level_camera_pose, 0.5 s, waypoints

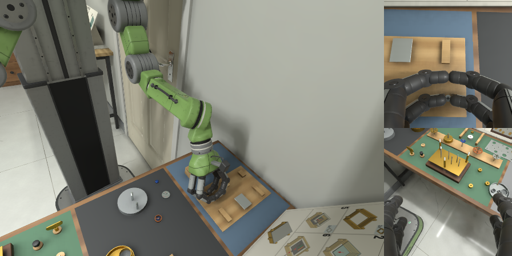R -560 388 187, 62 74 -27, -35 -5 -94, 126, tips 18 -74 147, 18 74 147, -18 74 147, -18 -74 147. L 118 505 328, 30 87 -40, -80 0 -59, 0, tips 18 7 130, 18 -6 130, -18 -9 131, -18 11 131. Base. Camera 527, 7 61 79, 99 -12 0
R360597297562574473465495406126t500500500i500500500m500500500r500500500 L530626332530587460420500441000t500500500i500500500m500500500r500500500 B500500500

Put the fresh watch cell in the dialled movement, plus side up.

L530619341529590466428497431000t500499499i500502499m500504497r500495498
